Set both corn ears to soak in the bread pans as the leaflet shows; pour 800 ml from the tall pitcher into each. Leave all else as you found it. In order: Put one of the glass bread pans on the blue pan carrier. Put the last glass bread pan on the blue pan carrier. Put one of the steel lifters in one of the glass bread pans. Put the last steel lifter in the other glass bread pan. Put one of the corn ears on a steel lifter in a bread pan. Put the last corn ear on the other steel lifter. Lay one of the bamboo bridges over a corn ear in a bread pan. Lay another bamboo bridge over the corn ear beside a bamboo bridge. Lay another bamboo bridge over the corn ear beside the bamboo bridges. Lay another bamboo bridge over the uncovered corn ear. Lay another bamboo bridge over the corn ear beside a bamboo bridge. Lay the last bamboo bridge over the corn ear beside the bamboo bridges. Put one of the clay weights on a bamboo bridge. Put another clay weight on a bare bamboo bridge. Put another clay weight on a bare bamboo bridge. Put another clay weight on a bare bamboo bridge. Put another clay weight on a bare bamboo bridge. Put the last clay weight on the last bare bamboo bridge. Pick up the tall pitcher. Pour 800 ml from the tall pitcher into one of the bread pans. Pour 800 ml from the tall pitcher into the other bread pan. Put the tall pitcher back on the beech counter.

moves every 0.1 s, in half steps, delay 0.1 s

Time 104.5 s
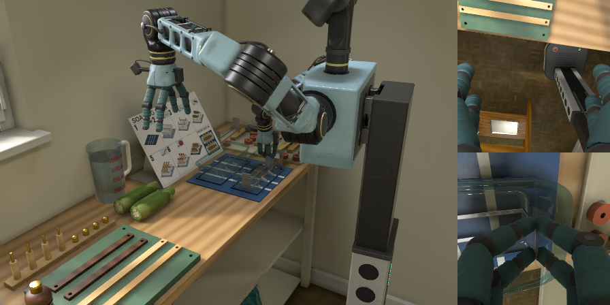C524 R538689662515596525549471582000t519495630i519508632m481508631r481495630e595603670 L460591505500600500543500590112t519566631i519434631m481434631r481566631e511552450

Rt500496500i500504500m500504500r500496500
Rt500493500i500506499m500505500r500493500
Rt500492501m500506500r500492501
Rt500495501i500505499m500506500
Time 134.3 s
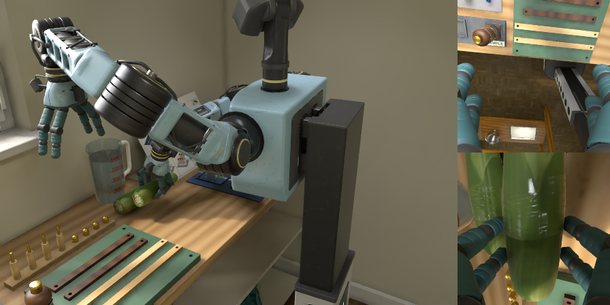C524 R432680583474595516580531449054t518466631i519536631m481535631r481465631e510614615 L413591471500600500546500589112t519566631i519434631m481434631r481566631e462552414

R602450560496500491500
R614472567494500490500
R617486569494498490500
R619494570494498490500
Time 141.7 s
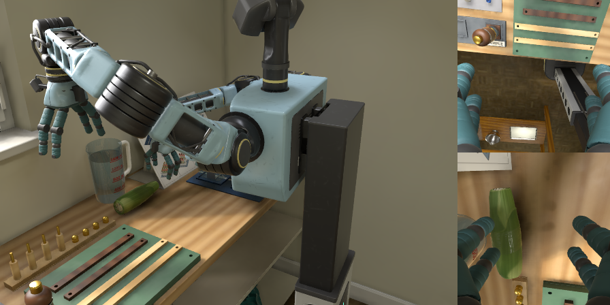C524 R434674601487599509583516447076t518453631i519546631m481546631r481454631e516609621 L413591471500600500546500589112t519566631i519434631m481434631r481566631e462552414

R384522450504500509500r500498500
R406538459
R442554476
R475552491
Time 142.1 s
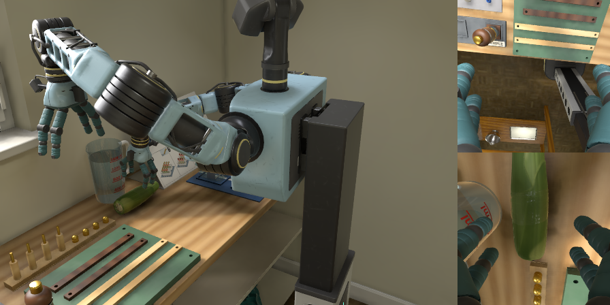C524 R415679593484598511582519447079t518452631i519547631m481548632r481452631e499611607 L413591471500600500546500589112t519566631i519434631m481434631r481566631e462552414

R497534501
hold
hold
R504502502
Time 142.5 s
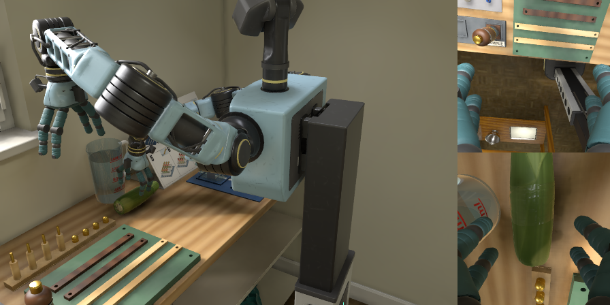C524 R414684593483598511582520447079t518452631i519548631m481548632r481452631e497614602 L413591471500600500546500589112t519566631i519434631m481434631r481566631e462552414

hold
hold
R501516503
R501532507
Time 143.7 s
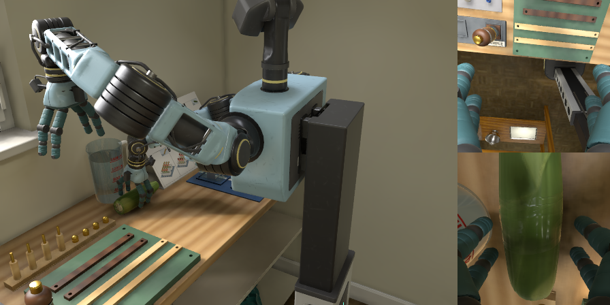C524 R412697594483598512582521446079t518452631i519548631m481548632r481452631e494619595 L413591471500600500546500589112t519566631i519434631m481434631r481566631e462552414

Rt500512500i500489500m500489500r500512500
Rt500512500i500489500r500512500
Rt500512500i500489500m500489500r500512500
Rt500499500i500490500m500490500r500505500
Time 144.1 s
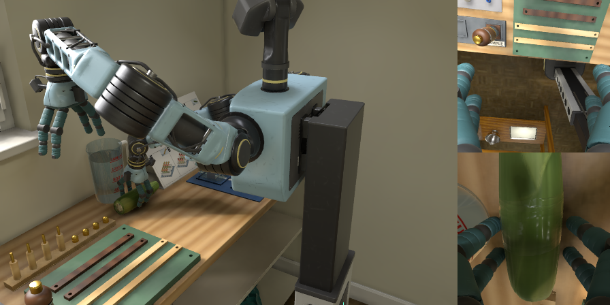C524 R412697594483598512582521446060t518462631i519538631m481539632r481462631e494619595 L413591471500600500546500589112t519566631i519434631m481434631r481566631e462552414

Ri500500499m500500499r500498500
Rt500509498i500488498m500489498r500512498
Rt500520496i500477495m500478495r500527494
Rt500525494i500466490m500466490r500537489
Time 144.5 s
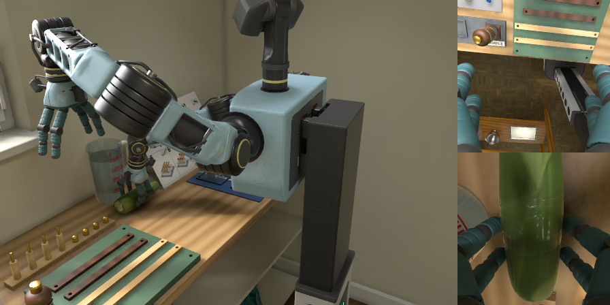C524 R412697594483598512582521446055t518464631i519535631m481535631r481464631e494619595 L413591471500600500546500589112t519566631i519434631m481434631r481566631e462552414

Ri500466489r500534490
Ri500465489
Rm500466489
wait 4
R505498503
hold
hold
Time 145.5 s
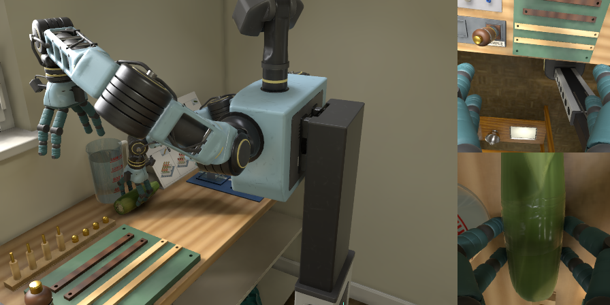C524 R412697595483598512582521446053t518465630i519535631m481535631r481466631e494619595 L413591471500600500546500589112t519566631i519434631m481434631r481566631e462552414

hold
hold
R507480499
R511458497
R511432497
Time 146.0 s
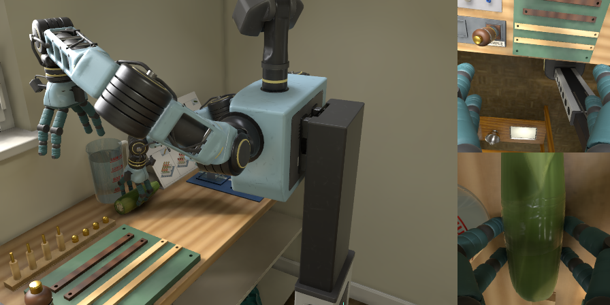C524 R412697595483598512582521446053t518466630i519535631m481535631r481466631e495619596 L413591471500600500546500589112t519566631i519434631m481434631r481566631e462552414

R513414498
R518394505
R527386517498500499500
R553400541497498496500
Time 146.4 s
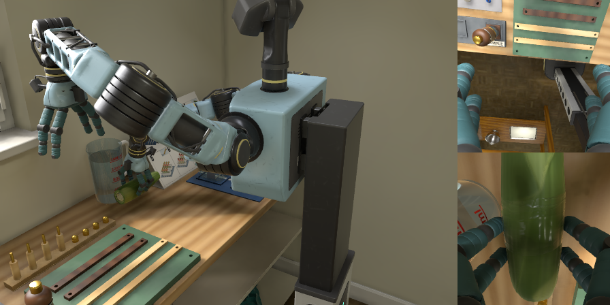C524 R414684594482598512582521446053t518466630i519535631m481535631r481466631e497614603 L413591471500600500546500589112t519566631i519434631m481434631r481566631e462552414

R577426563496498495500
R598456581495498493500
R606476590495498493500
R608488591496498491500
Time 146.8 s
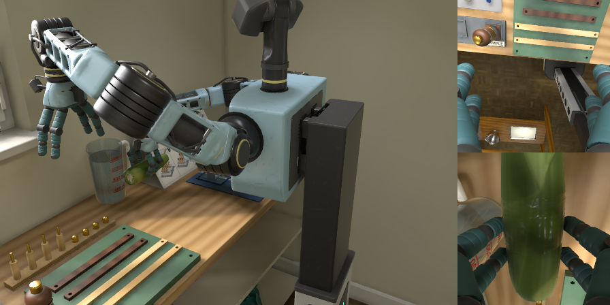C524 R424671603484598510583519447053t518466630i519535631m481535631r481466631e507608615 L413591471500600500546500589112t519566631i519434631m481434631r481566631e462552414

R610494592496498491500e594484554
R609496589496500491500
R611498590496500491500
R611498590496498491500
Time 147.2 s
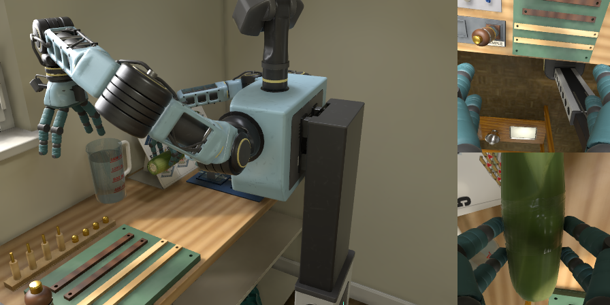C524 R442670618488599507584514447053t518466630i519535631m481535631r481466631e524606625 L413591471500600500546500589112t519566631i519434631m481434631r481566631e462552414

R611498590495498493500
R609496589495498493500
R609498589495500493500
R609498589496498491500
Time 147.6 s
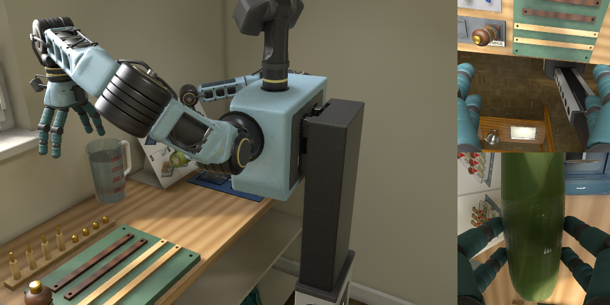C524 R460670633492600504585509448053t518466630i519535631m481535631r481466631e540604630 L413591471500600500546500589112t519566631i519434631m481434631r481566631e462552414

R607498588496498491500
R607500588496498491500
R603504584497500494500
R583516566497500494500
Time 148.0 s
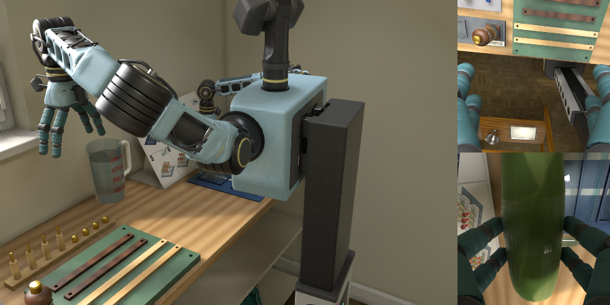C524 R478670649497600501586503448053t518466630i519535631m481535631r481466631e553601631 L413591471500600500546500589112t519566631i519434631m481434631r481566631e462552414

R557524546
R533520524
hold
R504500500
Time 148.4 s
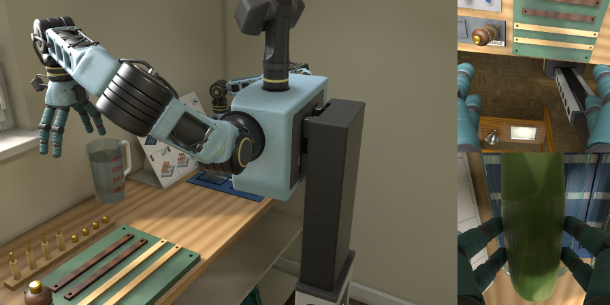C524 R489674658499600499586500448053t518466630i519535631m481535631r481466631e559601630 L413591471500600500546500589112t519566631i519434631m481434631r481566631e462552414

hold
hold
hold
hold
hold
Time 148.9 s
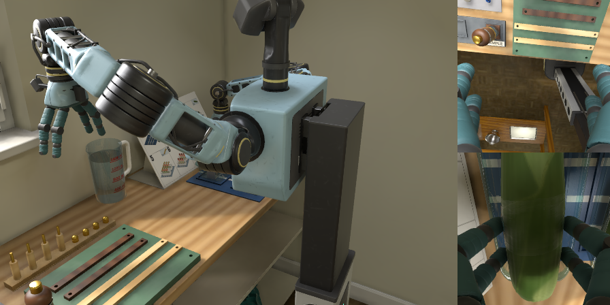C524 R490675659500600499586500448053t518466630i519535631m481535631r481466631e559601630 L413591471500600500546500589112t519566631i519434631m481434631r481566631e462552414

R498496495
hold
hold
hold
hold
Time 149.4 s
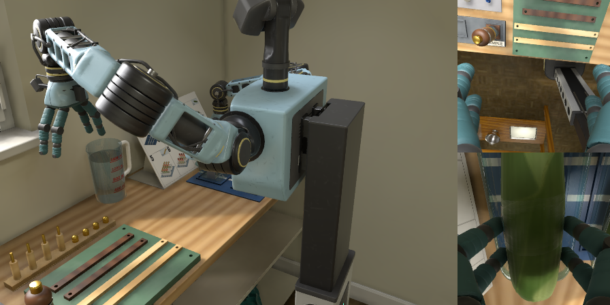C524 R489675658500600499586500448053t518466630i519535631m481535631r481466631e559601630 L413591471500600500546500589112t519566631i519434631m481434631r481566631e462552414

R501514494503500499500
R498534490503502499500
R498554490t500521496
R501562494
R502562496
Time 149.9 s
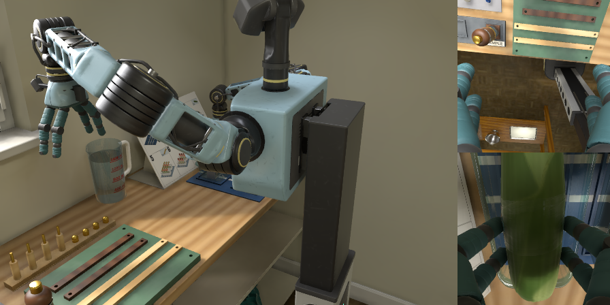C524 R489680657500600500585500448053t518465630i519535631m481535631r481466631e557603630 L413591471500600500546500589112t519566631i519434631m481434631r481566631e462552414

R502556496
R504546497
R502534496
R504520497
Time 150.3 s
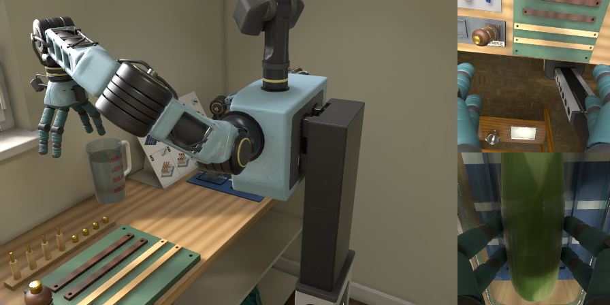C524 R489690657500600500585500448053t518465630i519535631m481535631r481466631e555606630 L413591471500600500546500589112t519566631i519434631m481434631r481566631e462552414

hold
hold
hold
hold
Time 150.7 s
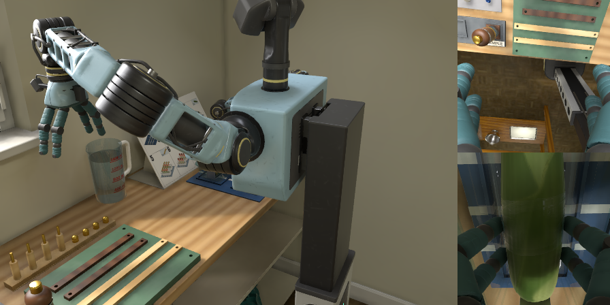C524 R489693657500600500585500448053t518465630i519535631m481535631r481466631e554607630 L413591471500600500546500589112t519566631i519434631m481434631r481566631e462552414

R501498498t500511499i500482497m500482497r500517497
Rt500501500i500501500m500501500r500501500
Rt500498500i500502500m500502500r500498500
Rt500497500i500503500m500502500r500497500
Rm500502500
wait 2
Rr500497499
R501488498t500497499i500503499m500503499
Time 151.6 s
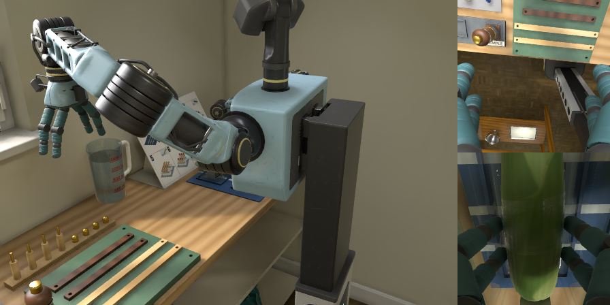C524 R489693657500600500585500448056t518464631i519536631m481537631r481464631e554607630 L413591471500600500546500589112t519566631i519434631m481434631r481566631e462552414

R501470498r500496499
R503442499r500497499
R506418501500502500500t500499500i500501500m500500499r500499500
R519414512500510500500t500505501i500495500m500495500r500505500
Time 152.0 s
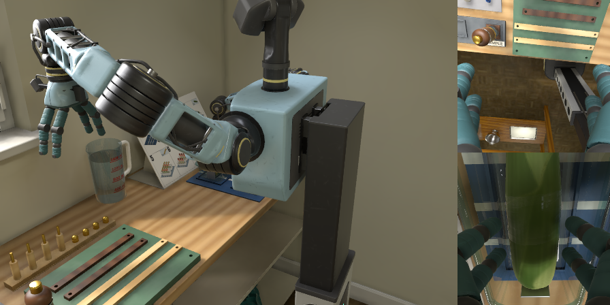C524 R489688657500600501585500448061t518461630i519539631m481539631r481461630e555606630 L413591471500600500546500589112t519566631i519434631m481434631r481566631e462552414

R535430528498522499500
R551456540498532499500t500505501m500495501r500505501
R558474549498536499500t500505500i500495500m500495500r500505500
R554486547500534500500t500505500i500495500m500495500r500505500
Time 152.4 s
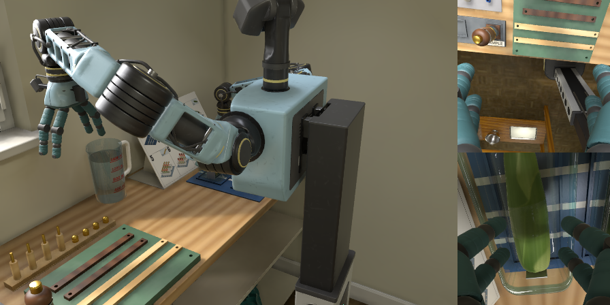C524 R495677662500600500578500437052t518466631i519534631m481534631r481466631e561601630 L413591471500600500546500589112t519566631i519434631m481434631r481566631e462552414

R546492538500528500500t500505500i500495500m500495500r500505500
R532496526500520500500t500504500i500495500m500495500r500505500
R519498512t500503500i500495500m500495500r500505500
R509498505t500510498i500485497m500485497r500515497
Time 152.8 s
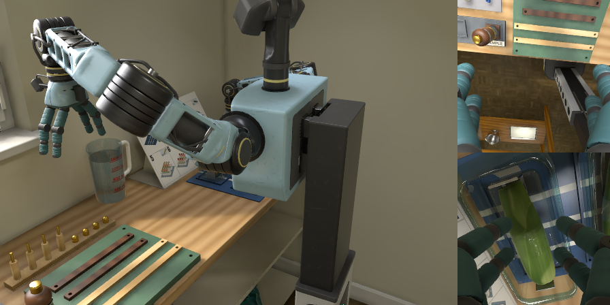C524 R502676668500600500567500426040t518472631i519529631m481529631r481472631e564600629 L413591471500600500546500589112t519566631i519434631m481434631r481566631e462552414

Rt500503499i500496499m500496499r500504499
Rt500498501i500502501m500502501r500498501
Rt500495501
Rr500495501
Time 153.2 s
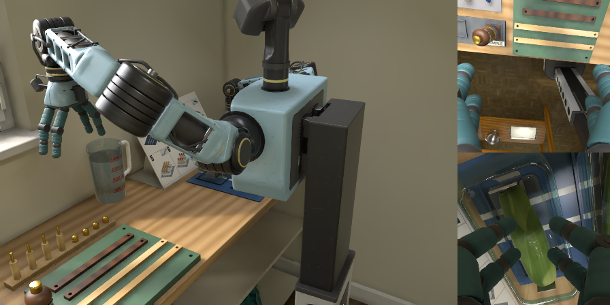C524 R502676669500600500566500425033t518475631i519524630m481524630r481476630e565600629 L413591471500600500546500589112t519566631i519434631m481434631r481566631e462552414

Rm500502500 B498496502
Ri500501500 B496489506
B493481511
B490473515
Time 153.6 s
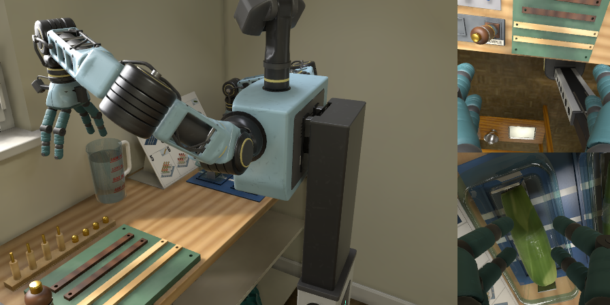C524 R502675670500600500567500426037t518473631i519527631m481527631r481473631e566600631 L415591471500600500545500589112t519566631i519434631m481434631r481566631e464552415

R507502504 B487466518
B485459522
B483454525
B482449528
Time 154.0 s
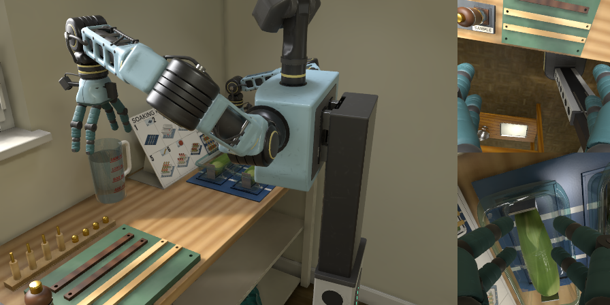C524 R505675679500600500572500430038t518473631i519527631m481527631r481473631e570600643 L431591476500600500539500592112t519566631i519434631m481434631r481566631e480552421

B480444531
B479440533
B478438534
B478437534
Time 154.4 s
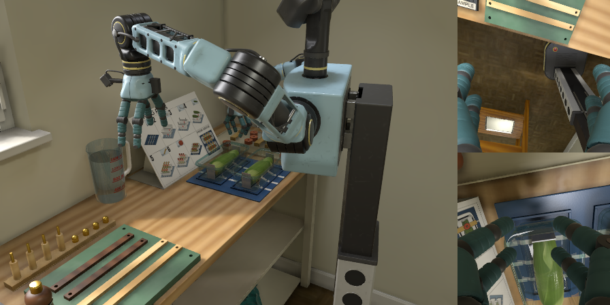C524 R507675694500600500578500437038t518473631i519527631m481527631r481473631e575600663 L452591484500600500530500595112t519566631i519434631m481434631r481566631e507552434

B477437535
B477437535
B478438534
B479441532
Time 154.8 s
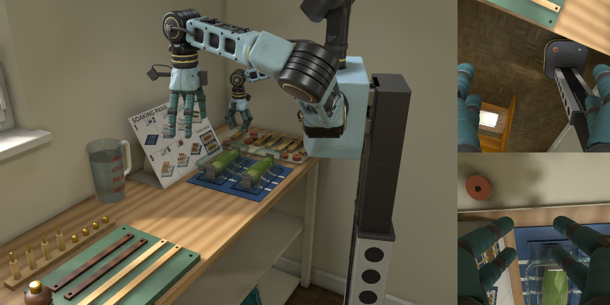C524 R508676711500600500584500446038t518473631i519527631m481527631r481473631e579600687 L476591496500600500520500598112t519566631i519434631m481434631r481566631e535552452

B480445530
B482449528
B484454525
B485460522
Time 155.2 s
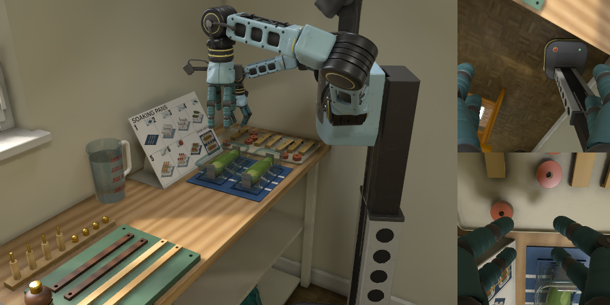C524 R508676725500600500589500454038t518473631i519527631m481527631r481473631e580600708 L495591509500600500511500599112t519566631i519434631m481434631r481566631e559552470

B487467519
B490474515
B493481510
B496489506
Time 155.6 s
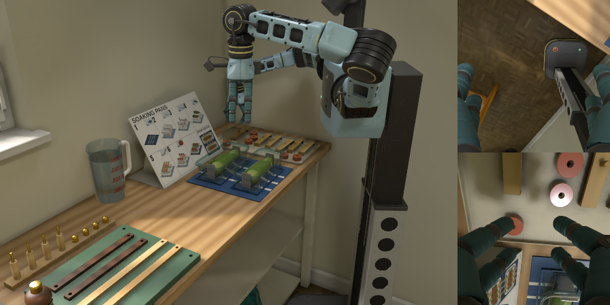C524 R507676733500600500591500459038t518473631i519527631m481527631r481473631e580600721 L506591516500600500506500600112t519566631i519434631m481434631r481566631e572552482

hold
hold
hold
hold
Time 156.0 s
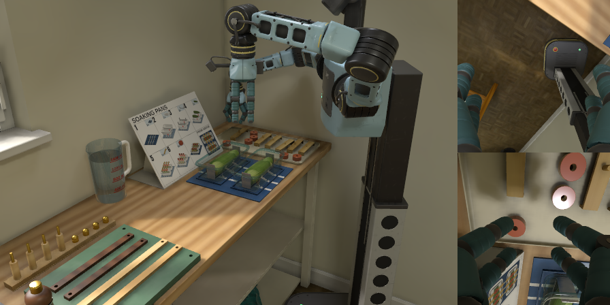C524 R506676733500600500591500459038t518473631i519527631m481527631r481473631e579600724 L507591517500600500505500600112t519566631i519434631m481434631r481566631e575552485

hold
hold
hold
hold
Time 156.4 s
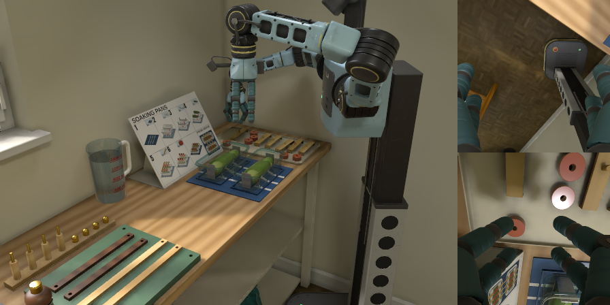C524 R507676734500600500591500459038t518473631i519527631m481527631r481473631e580600723 L507591517500600500505500600112t519566631i519434631m481434631r481566631e575552485

hold
hold
hold
hold
R504508515500502500500
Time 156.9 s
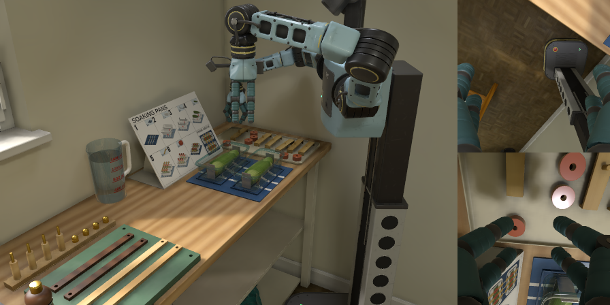C524 R506676734500600500591500459038t518473631i519527631m481527631r481473631e580600724 L507591517500600500505500600112t519566631i519434631m481434631r481566631e575552485

R507520532500504500500
R510536555500506500500
R513548576501508502500
R515554587501510502500
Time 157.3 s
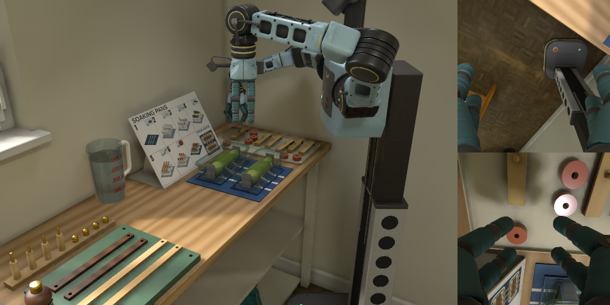C524 R507679738500600499591499458038t518473631i519527631m481527631r481473631e579601723 L507591517500600500505500600112t519566631i519434631m481434631r481566631e575552485

R515554587501512502500
R515546575
R513536559503508500500
R510520535
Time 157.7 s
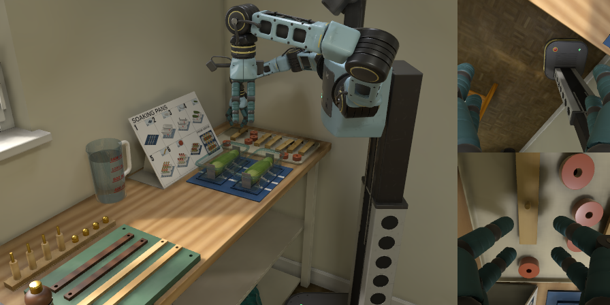C524 R509688752500600499588499453038t518473631i519527631m481527631r481473631e574605721 L507591517500600500505500600112t519566631i519434631m481434631r481566631e575552485

R505508516
hold
hold
hold
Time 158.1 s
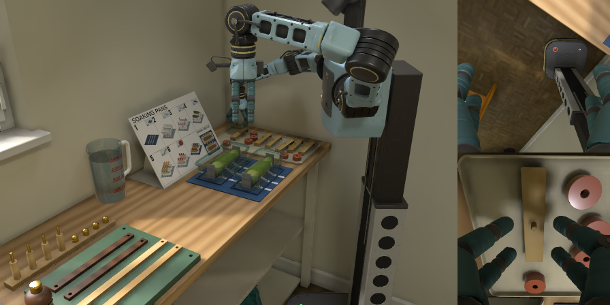C524 R510690757500600500587500451038t518473631i519527631m481527631r481473631e571607720 L507591517500600500505500600112t519566631i519434631m481434631r481566631e575552485

R500512497
R500526497
R500538497
R502542499
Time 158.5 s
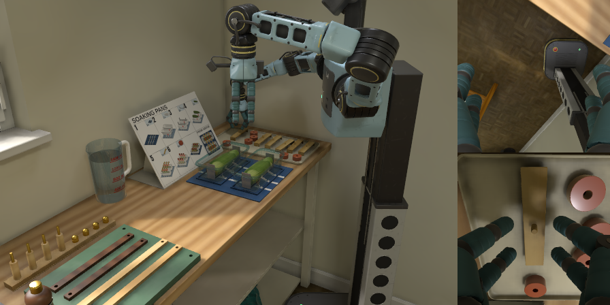C524 R510693757500600500587500451038t518473631i519527631m481527631r481473631e570608720 L507591517500600500505500600112t519566631i519434631m481434631r481566631e575552485

R504540499
R503536498
R503524498
hold
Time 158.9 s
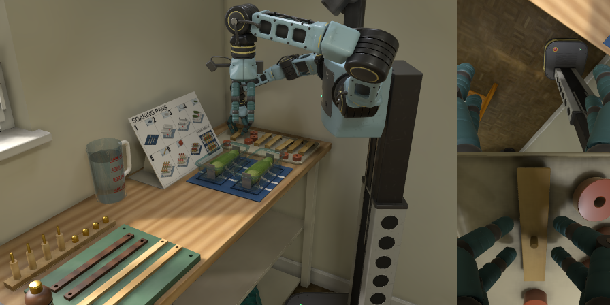C524 R510700757500600500587500451038t518473631i519527631m481527631r481473631e567612717 L507591517500600500505500600112t519566631i519434631m481434631r481566631e575552485

hold
Rt500506500i500495500m500494500r500506500
R502498499t500510500m500490500r500510500
Rt500505500i500495500m500495500r500505500
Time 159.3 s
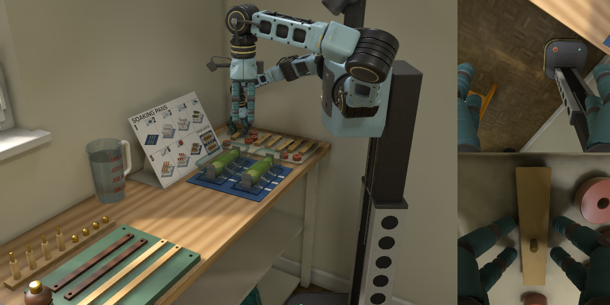C524 R510701757500600500587500451033t518476631i519525631m481524631r481475631e567613717 L507591517500600500505500600112t519566631i519434631m481434631r481566631e575552485

Rt500505500i500495500m500495500r500505500
Rt501500500i500498500m500501500r500500499
Rt500510497i500485495m500484495r500516495
Rt500520491i500470486m500470485r500530485
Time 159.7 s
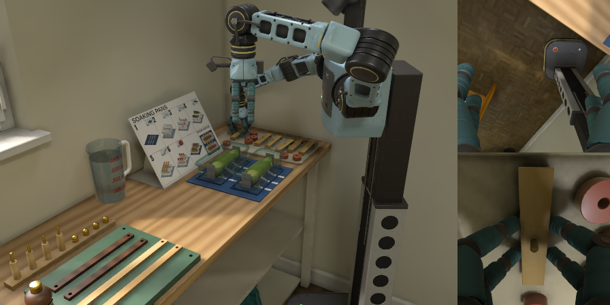C524 R510701757500600500587500451025t519480631i519522632m481521631r481479631e566613717 L507591517500600500505500600112t519566631i519434631m481434631r481566631e575552485

Rt500525487i500463479m500462478r500537479
Rt500523489i500465481m500465480r500535481
Rt500521490m500465481r500533482
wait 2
R502472499
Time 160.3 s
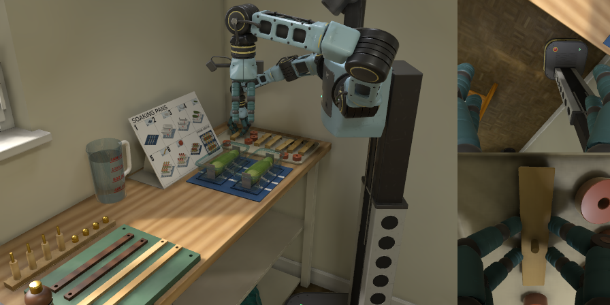C524 R510701757500600500587500451021t519483630i519520631m481519631r481482630e566613717 L507591517500600500505500600112t519566631i519434631m481434631r481566631e575552485

R500442497500498500500
R499408488500496500500
R496390472500490500500
R490400442500478500500
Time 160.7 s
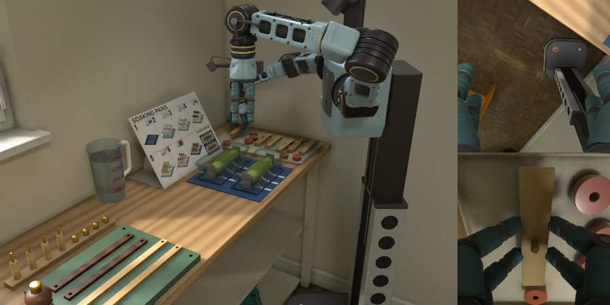C524 R509694756500600500587500452021t519483630i519520631m481519631r481482630e570609719 L507591517500600500505500600112t519566631i519434631m481434631r481566631e575552485

R484424411500464500500
R478452390499456498500
R475474380499452498500
R473488377499450498500
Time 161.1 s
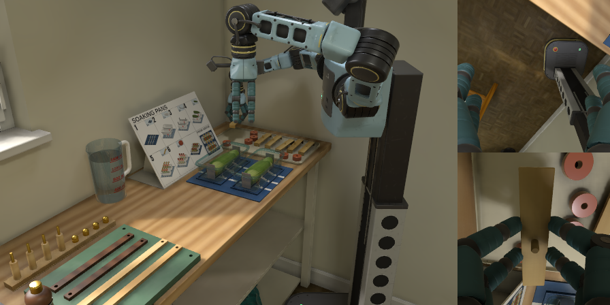C524 R507680745500600501594501467021t519483630i519520631m481519631r481482630e577602723 L507591517500600500505500600112t519566631i519434631m481434631r481566631e575552485

R473496377497450500500
R473498377497450500500
R474498376497450500500
R474498376498450501500e463508488
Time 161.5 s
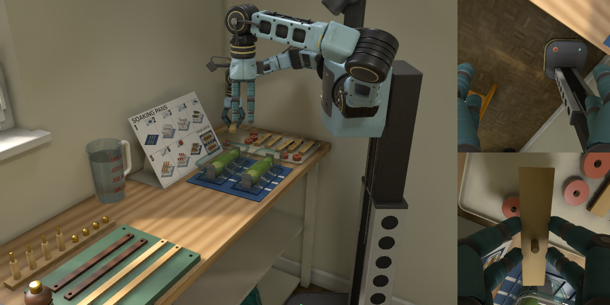C524 R502679724500600501600500495021t519483630i519520631m481519631r481482630e576602722 L507591517500600500505500600112t519566631i519434631m481434631r481566631e575552485

R474498378500450500500
R474498378500452500500
R474498378499452498500
R474500378497452500500
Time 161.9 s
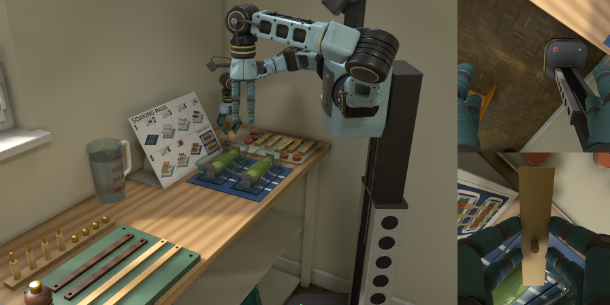C524 R497678704500600501597500524021t519483630i519520631m481519631r481482630e569604720 L507591517500600500505500600112t519566631i519434631m481434631r481566631e575552485

R475500380498450501500
R475500380498450501500
R475498380500450500500
R474498378500452500500
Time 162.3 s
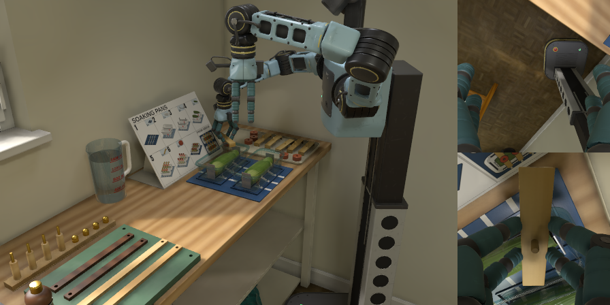C524 R492679683500600500586500551021t519483630i519520631m481519631r481482630e560607715 L507591517500600500505500600112t519566631i519434631m481434631r481566631e575552485

R474498378498452501500e430510445
R474498381498452501500
R476500384498452501500
R480502402498460501500
